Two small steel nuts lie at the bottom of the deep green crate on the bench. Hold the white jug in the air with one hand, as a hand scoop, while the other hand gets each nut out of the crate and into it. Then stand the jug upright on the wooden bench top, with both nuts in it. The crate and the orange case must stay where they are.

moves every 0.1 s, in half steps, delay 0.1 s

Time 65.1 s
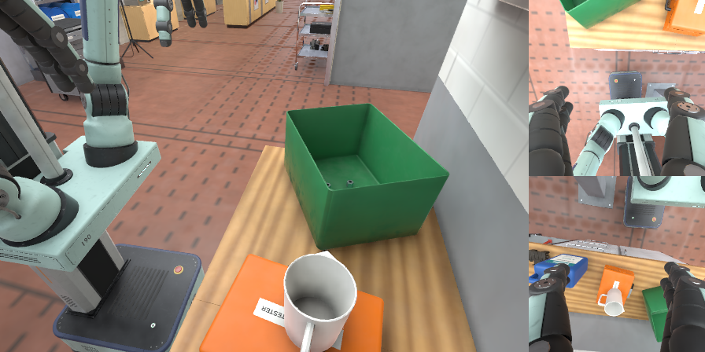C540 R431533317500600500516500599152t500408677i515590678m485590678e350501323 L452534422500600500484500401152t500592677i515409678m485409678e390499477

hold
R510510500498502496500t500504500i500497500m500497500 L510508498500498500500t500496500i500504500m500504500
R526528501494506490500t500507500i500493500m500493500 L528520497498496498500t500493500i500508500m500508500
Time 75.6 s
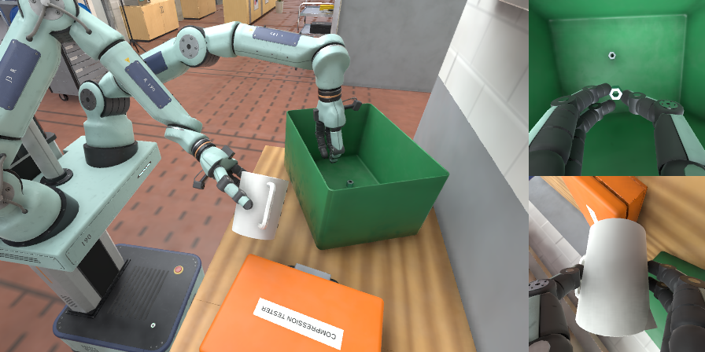C540 R493615363570531436532566567098t500437677i515557678m485559678e387525414 L547617419517598496518493402011t500517676i515482678m485487676e452552450

L490390494494500486500
L480394486494500490500
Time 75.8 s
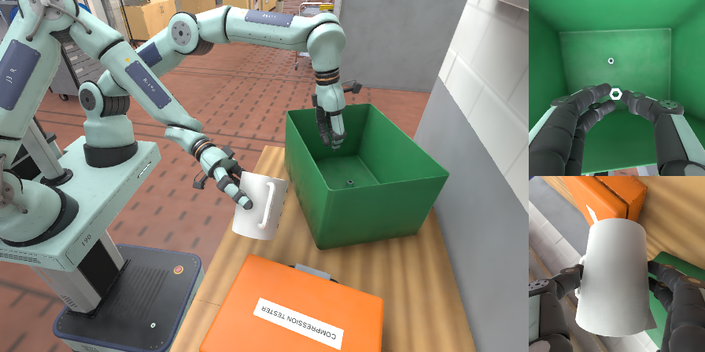C540 R493615363570531436532566567098t500437677i515557678m485559678e387525414 L547606419522597494518490402011t500517676i515482678m485487676e449544452

L461414467492500498500
L441438449492502506500e466458505
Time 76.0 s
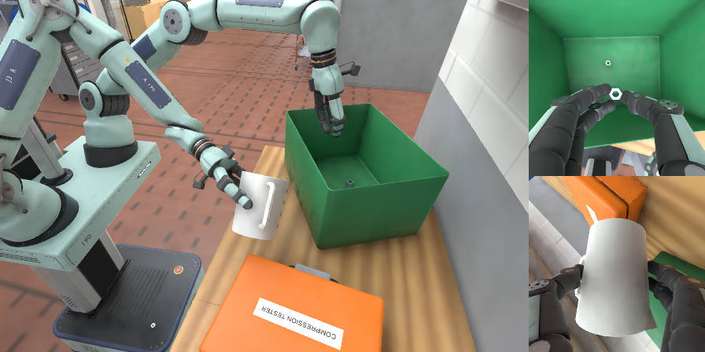C540 R493615363570531436532566567098t500437677i515557678m485559678e387525414 L545595417526596492518487402010t500517676i515482678m485487676e445538453

L425468436492502514500
L419488432492502518500
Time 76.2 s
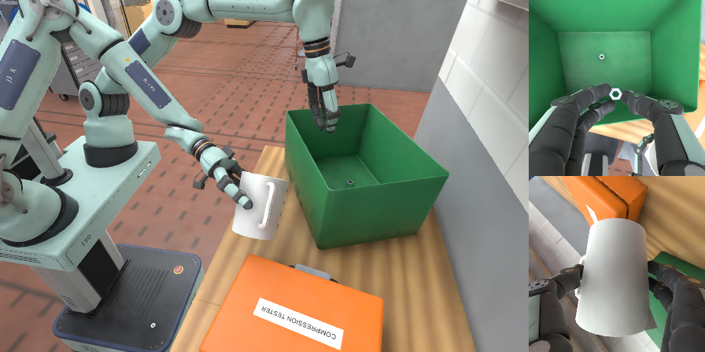C540 R493615363570531436532566567098t500437677i515557678m485559678e387525414 L538590411523597489517484403010t500517676i515482678m485487676e441533453

L419504430492502522500
L417506428492504524500
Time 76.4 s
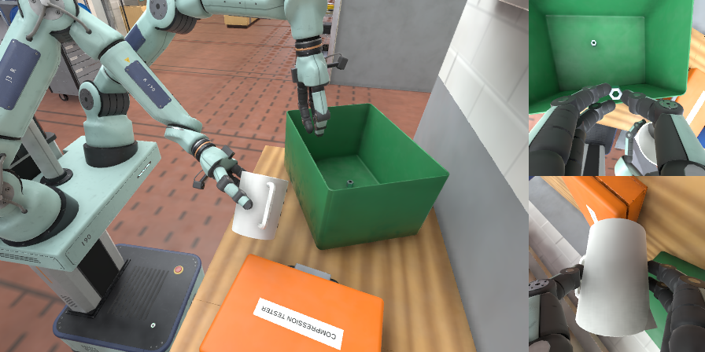C540 R493615363570531436532566567098t500437677i515557678m485559678e387525414 L529589404516598486518483403010t500517676i515482678m485487676e439530453

L417506428492504524500
L417506428492502522500
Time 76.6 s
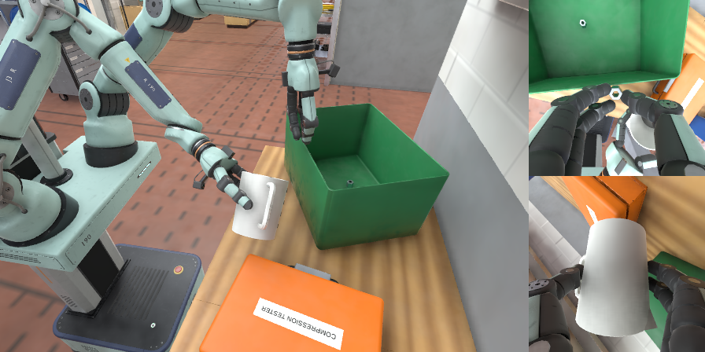C540 R493615363570531436532566567098t500437677i515557678m485559678e387525414 L520590397508598483518481403010t500517676i515482678m485487676e437529451

L423508432492502520500
L429512439492502520500
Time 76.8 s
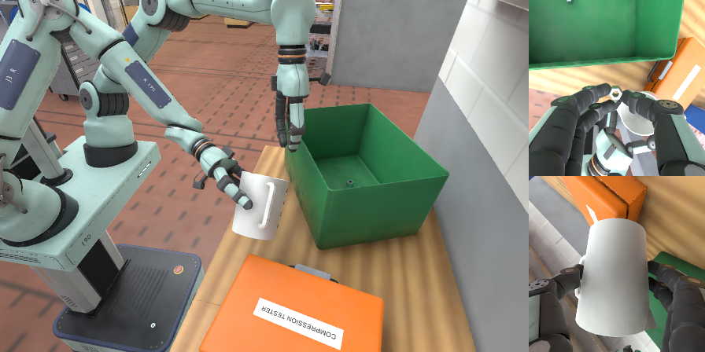C540 R493615363570531436532566568098t500437677i515557678m485559678e387525414 L512591389501598480519480404010t500517676i515482678m485487676e436528449

L447518449494502514500
L465526461496502510500
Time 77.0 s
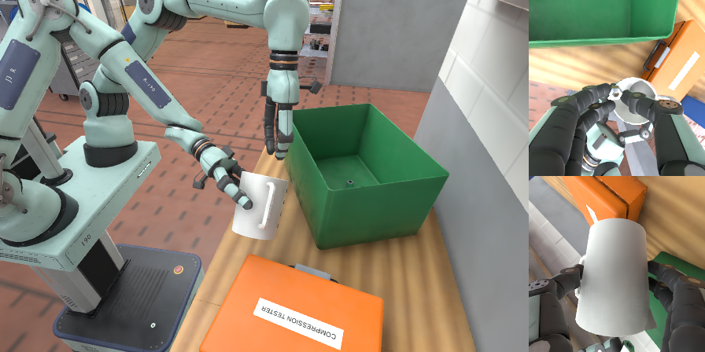C540 R493615363570531436532566568098t500437677i515557678m485559678e387525414 L505592383494597477520479404010t500517676i515482678m485487676e435527448

L479532472
L488536478t500497499i500506498
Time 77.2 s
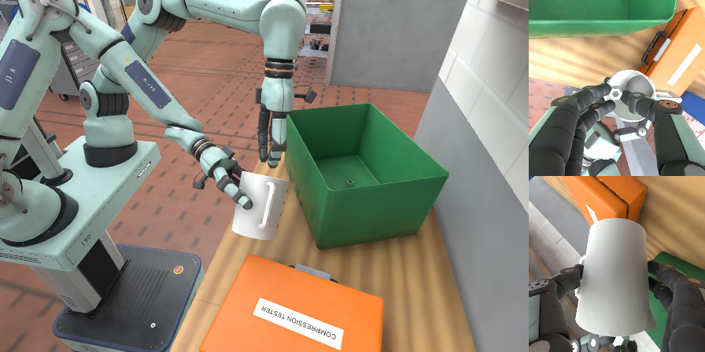C540 R493615363570531436532566568098t500437677i515557678m485559678e387525414 L501595379491597476520478404010t500517676i515482678m485487676e434527447

L490536480t500499499i500502499
L492532482t500501500i500499500
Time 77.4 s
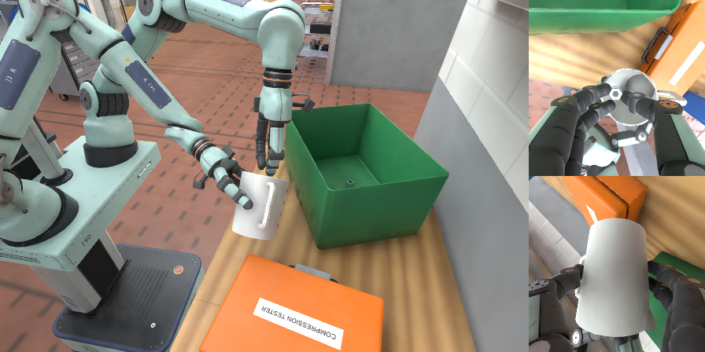C540 R493615363570531436532566568098t500437677i515557678m485559678e387525414 L500599377491597476520478404011t500517676i515482678m485487676e435528446

L496520488m500499500
Lt500501500i500499500m500498500
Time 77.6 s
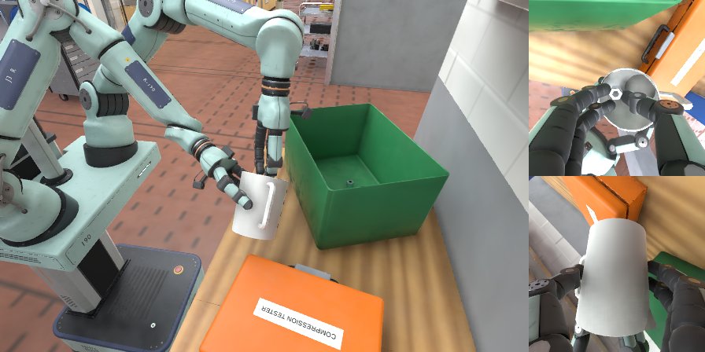C540 R493615363570531436532566568098t500437677i515557678m485559678e387525414 L500602375491597476520478404012t500518676i515481678m485487676e435528445

Lt500501500i500499500
Lt500503500i500497500m500496500
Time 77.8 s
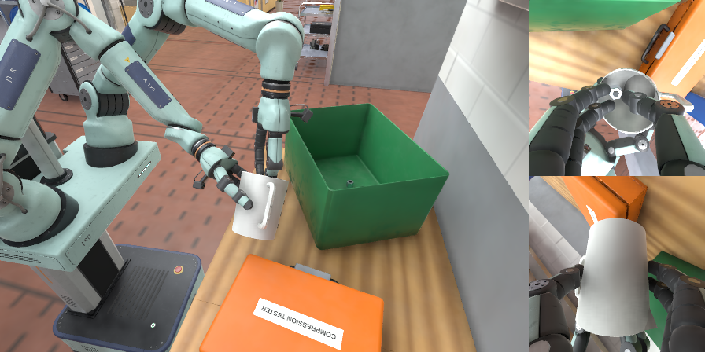C540 R493615363570531436532566568098t500437677i515557678m485559678e387525414 L500603375491597476520478404013t500519676i515480678m485486676e435529445

Lt500504500m500495501
Lt500504500m500494501
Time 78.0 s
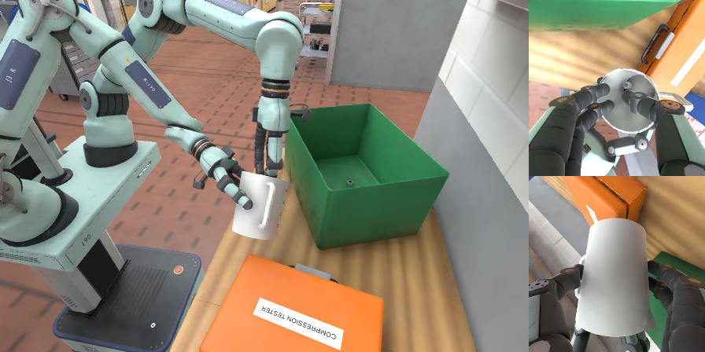C540 R493615363570531436532566568098t500437677i515557678m485559678e387525414 L500602375491597476520478404017t500520676i515479678m485484676e435529445

hold
Lm500497501
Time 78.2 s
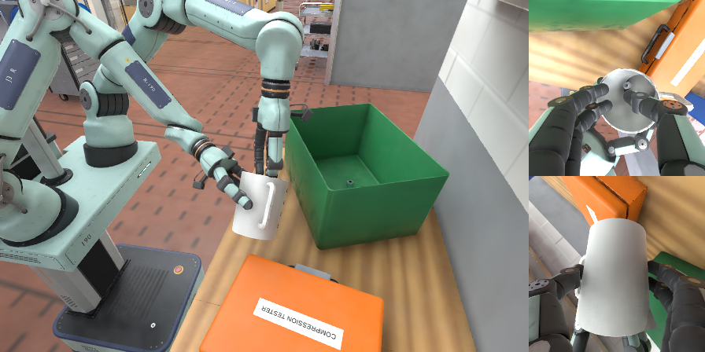C540 R493615363570531436532566568098t500437677i515557678m485559678e387525414 L500602375491597476520478404021t500523676i515477679m485480677e435529445

Lm500498501
L502488506
L506468518
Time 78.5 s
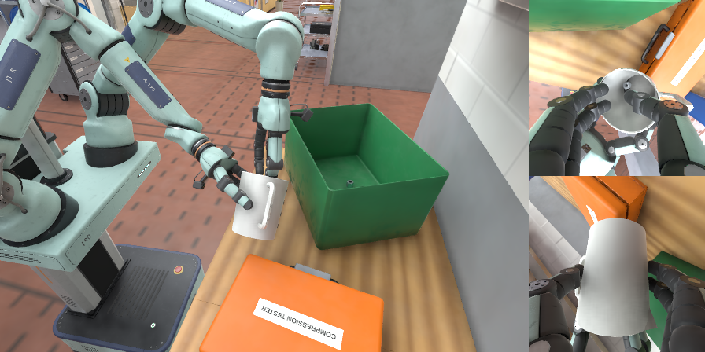C540 R493615363570531436532566568098t500437677i515557678m485559678e387525414 L500602375491597476520478404023t500524676i515477679m485479678e435529445

L519450532500504496500t500504500i500497499m500496500
L541444547504512488500t500505500i500495499m500494500
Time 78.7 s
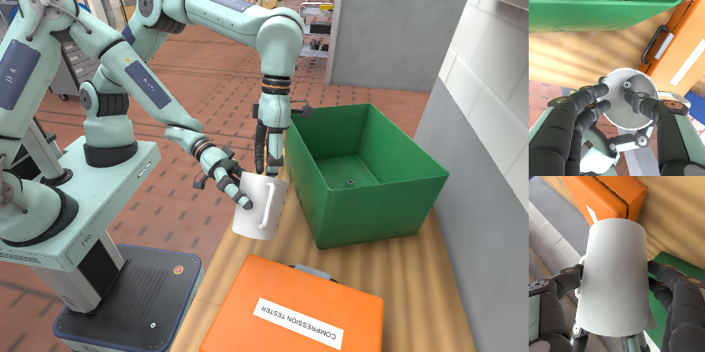C540 R493615363570531436532566568098t500437677i515557678m485559678e387525414 L500600376491597476520478404023t500524676i515477679m485478678e435528446

L559456553506520482500t500505500i500496500m500495500
L569476549510524478500
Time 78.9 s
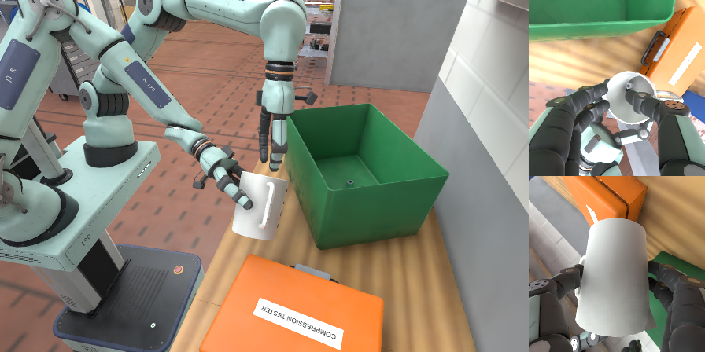C540 R493615363570531436532566568098t500437677i515557678m485559678e387525414 L504594381494597477515478404029t500526676i515475678m485475678e435528447

L571492545510528476500
L571496543513528474500
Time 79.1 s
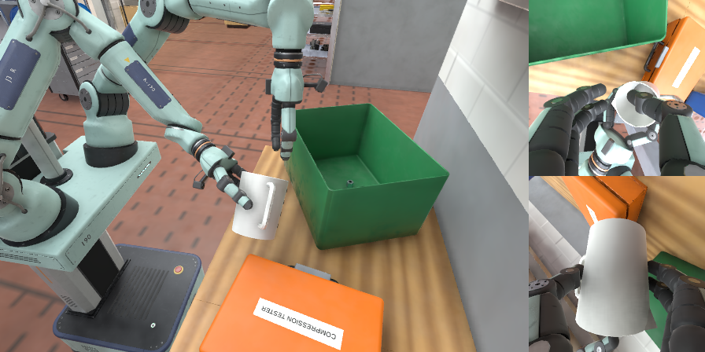C540 R493615363570531436532566568098t500437677i515557678m485559678e387525414 L511591386500598480505480402033t500529676i515473678m485473678e436529446

L573496543513528472500
L571496543511528472500
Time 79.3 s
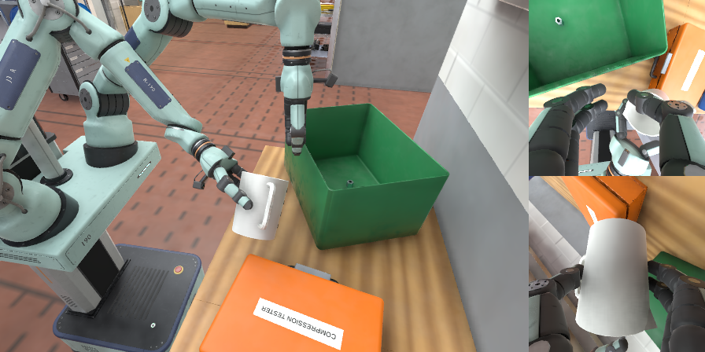C540 R493615363570531436532566568098t500437677i515557678m485559678e387525414 L519590391506599484493484401034t500529676i515473678m485473678e438531446

L571496543511528474500
L571494543511528474500
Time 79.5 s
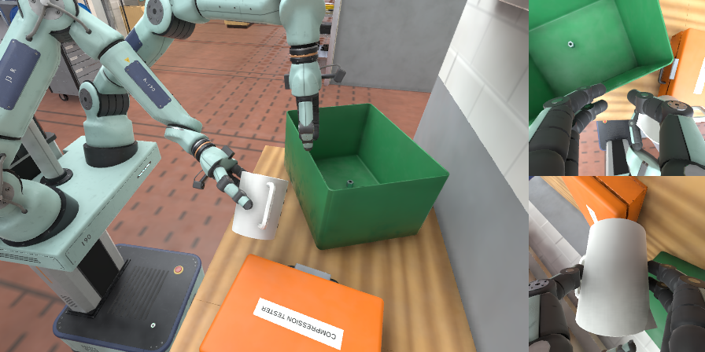C540 R493615363570531436532566568098t500437677i515557678m485559678e387525414 L527590396514598487482490402034t500529676i515473678m485473678e439532447

L571496543511528472500e516508522
L571496543511528472500
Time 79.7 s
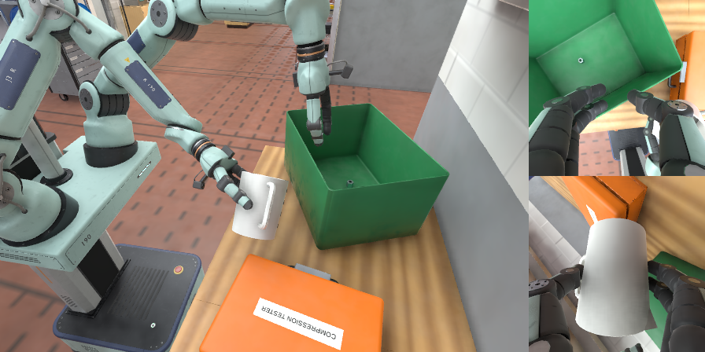C540 R493615363570531436532566568098t500437677i515557678m485559678e387525414 L534590400522597489471495404034t500529676i515473678m485473678e440534447

L573502547511528472500
L577512548511528474500
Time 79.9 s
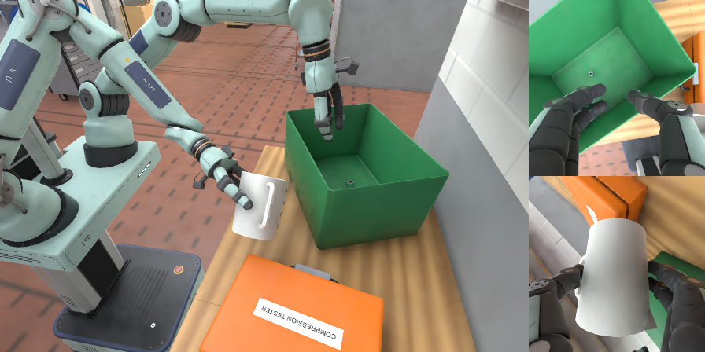C540 R493615363570531436532566568098t500437677i515557678m485559678e387525414 L542589405530595490461502408034t500529676i515473678m485473678e442535450

L577534546510526478500
L571562545508520484500
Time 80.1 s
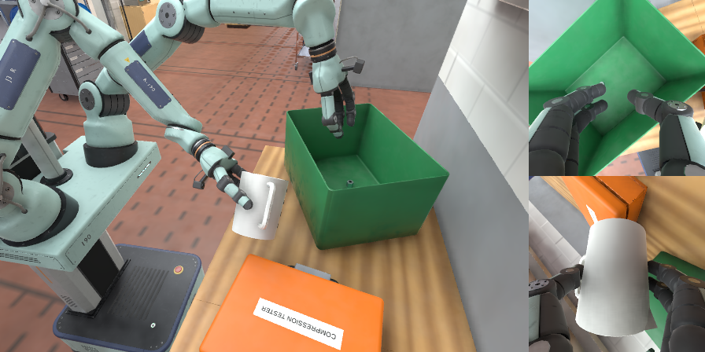C540 R493615363570531436532566568098t500437677i515557678m485559678e387525414 L550590410537592490452510413034t500529676i515473678m485473678e444537453

L557586537506514490500
L541600527504508498500
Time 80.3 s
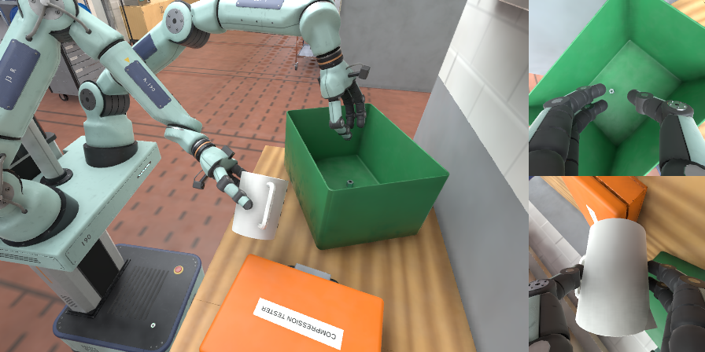C540 R493615363570531436532566568098t500437677i515557678m485559678e387525414 L558596415542590490446516417034t500529676i515473678m485473678e447541455

L530608517502502504500
L526612515502500506500
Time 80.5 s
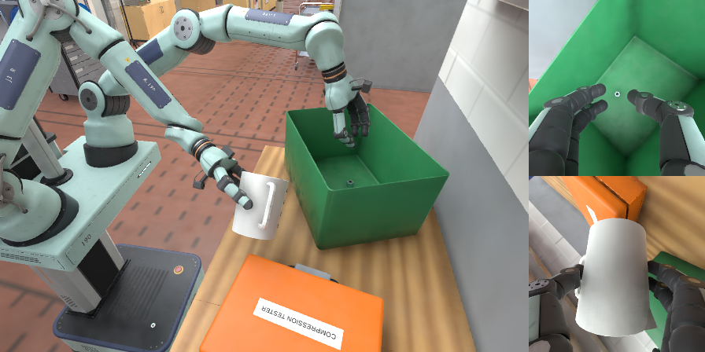C540 R493615363570531436532566568098t500437677i515557678m485559678e387525414 L562606418542590490444518419034t500529676i515473678m485473678e450546456

L524612516502500506500
L522608516502500506500
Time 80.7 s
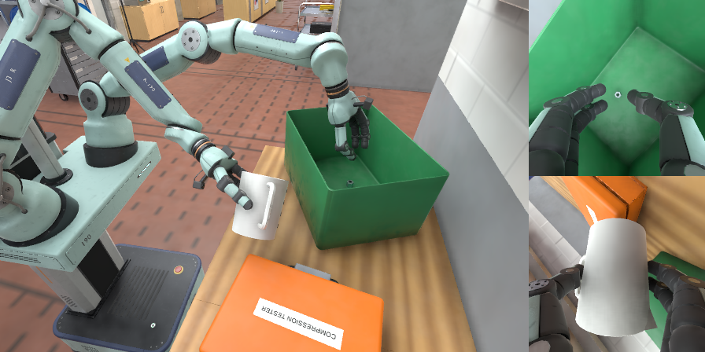C540 R493615363570531436532566568098t500437677i515557678m485559678e387525414 L565618419540591491443517420034t500529676i515473678m485473678e454553455

L520592512502498506500
L514570508502498504500
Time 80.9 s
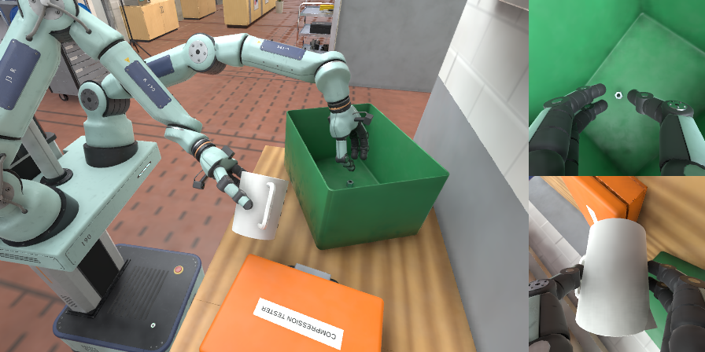C540 R493615363570531436532566568098t500437677i515557678m485559678e387525414 L567629421537592492443516420034t500529676i515473678m485473678e457560455

L508542506500500502500
L504518504
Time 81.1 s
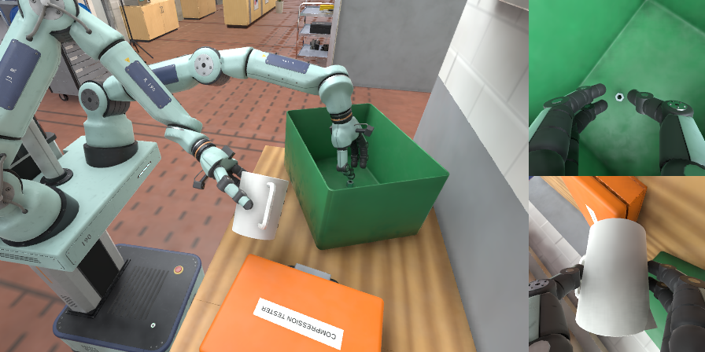C540 R493615363570531436532566568098t500437677i515557678m485559678e387525414 L569637422536593492443515419034t500529676i515473678m485473678e459568453

L502504502500500500500
hold
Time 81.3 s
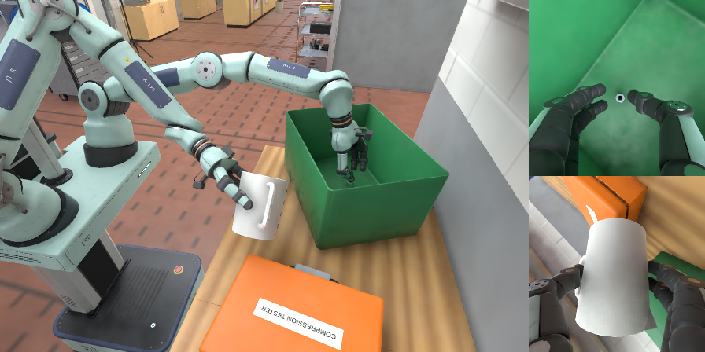C540 R493615363570531436532566568098t500437677i515557678m485559678e387525414 L569640423535593492443515419034t500529676i515473678m485473678e460570453

hold
hold
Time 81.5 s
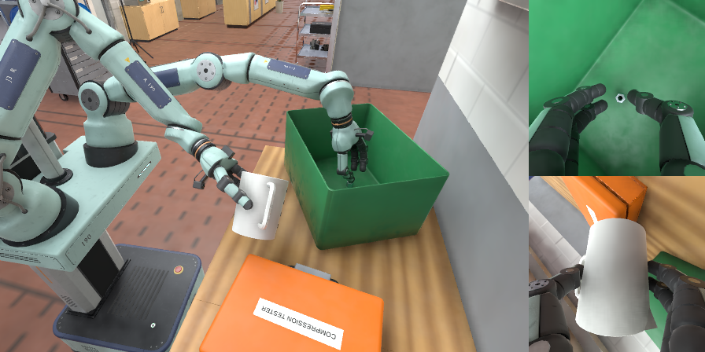C540 R493615363570531436532566568098t500437677i515557678m485559678e387525414 L570640423535593492443515419034t500529676i515473678m485473678e460570453

L500516500498494502500t500499500i500502500m500502500
L500534498498490504500i500501500m500501500
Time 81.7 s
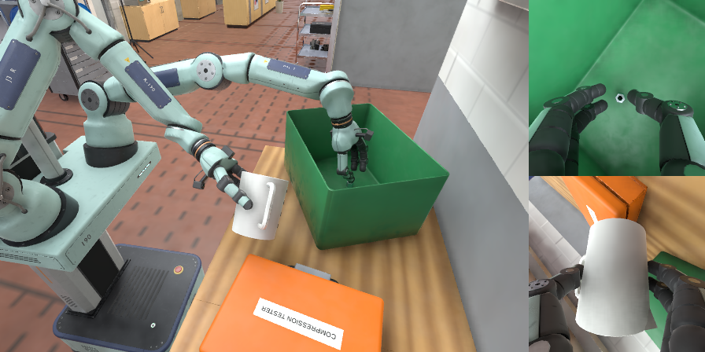C540 R493615363570531436532566568098t500437677i515557678m485559678e387525414 L570640423535593492443515419034t500529676i515473678m485473678e460570453

L500542498498490504500t500496499i500504499m500503499
L502536500498494502500t500498500i500503500m500502500
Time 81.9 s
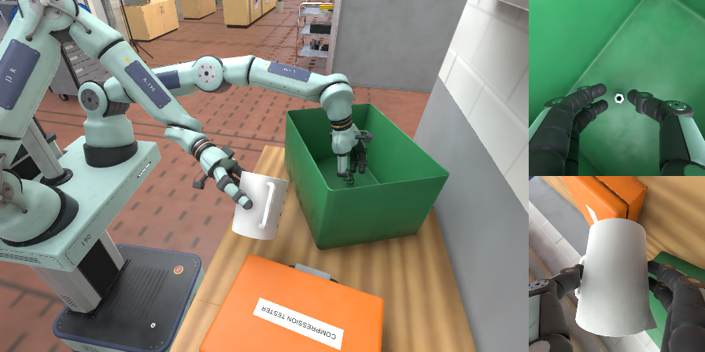C540 R493615363570531436532566568098t500437677i515557678m485559678e387525414 L569643423534594493445513417032t500529676i515474678m485474678e460573452

L500530502500496502500t500495500i500506500m500506500
L500526500t500493500i500508500m500508500
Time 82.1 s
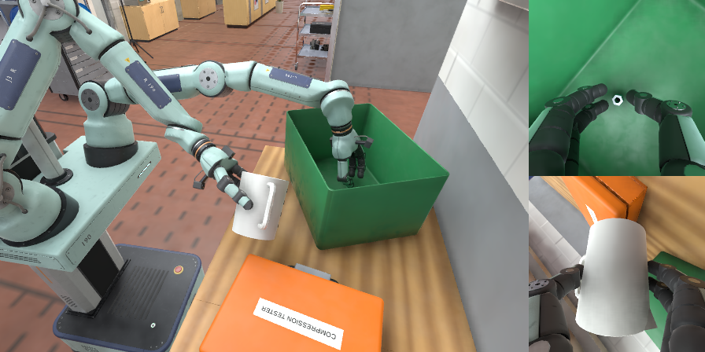C540 R493615363570531436532566568098t500437677i515557678m485559678e387525414 L570647423534594493447512416029t500527676i515476678m485475678e461576451

L500516498500500502500t500490500i500505500m500510500
Lt500496500i500505500m500505500
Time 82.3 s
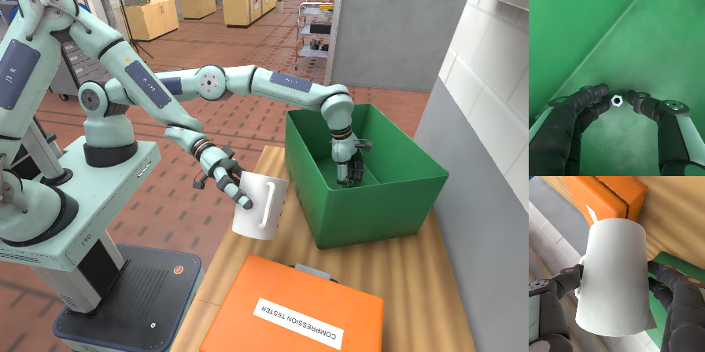C540 R493615363570531436532566568098t500437677i515557678m485559678e387525414 L570650423533594493448512416022t500523676i515479678m485479678e461578451

Lt500496500i500504500m500504500
Lt500499499i500502499m500501499
